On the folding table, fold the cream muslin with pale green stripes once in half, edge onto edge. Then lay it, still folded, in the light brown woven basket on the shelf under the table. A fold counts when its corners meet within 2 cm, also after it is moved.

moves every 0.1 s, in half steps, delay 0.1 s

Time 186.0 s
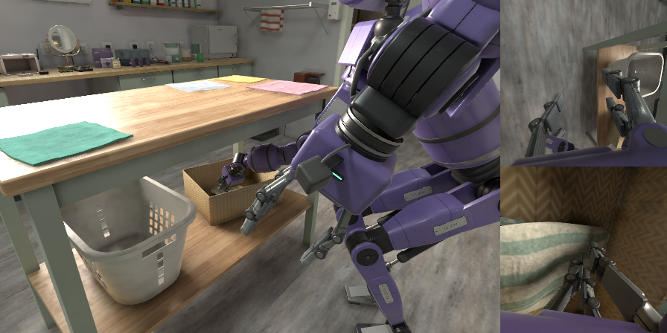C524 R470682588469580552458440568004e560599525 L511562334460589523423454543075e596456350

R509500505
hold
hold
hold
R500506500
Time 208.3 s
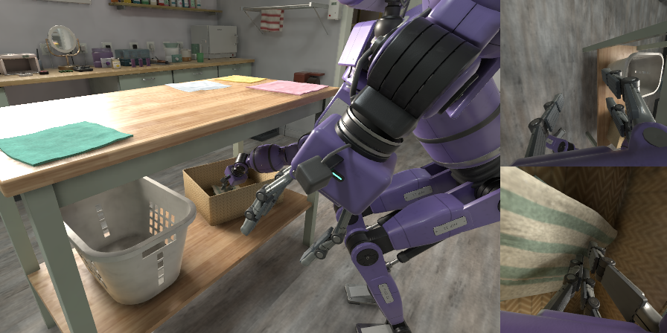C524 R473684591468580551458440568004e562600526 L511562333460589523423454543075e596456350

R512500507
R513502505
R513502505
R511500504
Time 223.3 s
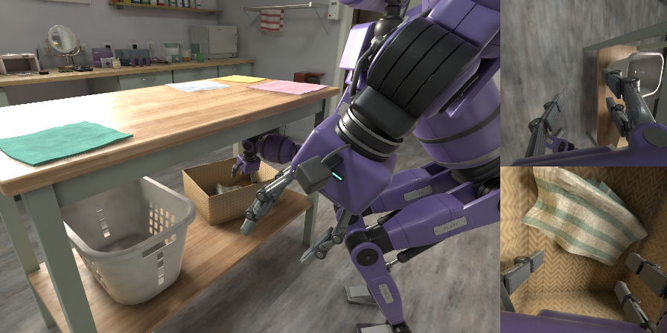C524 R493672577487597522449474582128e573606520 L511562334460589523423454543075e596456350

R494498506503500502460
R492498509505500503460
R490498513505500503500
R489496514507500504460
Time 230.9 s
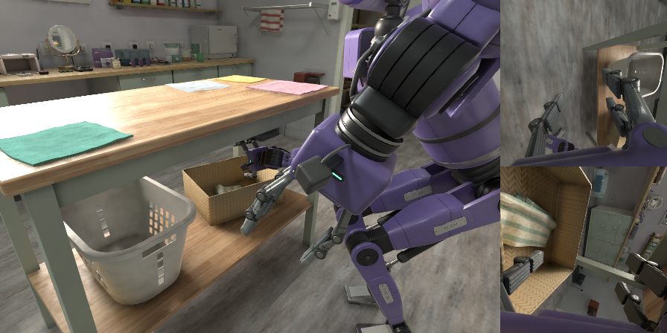C524 R492629555451535580481406530128e605608490 L511562334460589523423454543075e596456350

hold
hold
hold
hold
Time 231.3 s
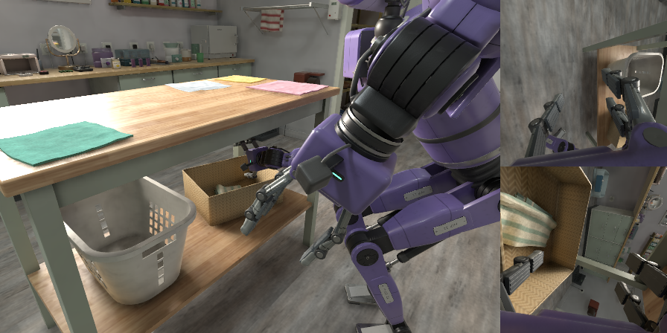C524 R492629555451535580481406530128e605608490 L511562334460589523423454543075e596456350

done
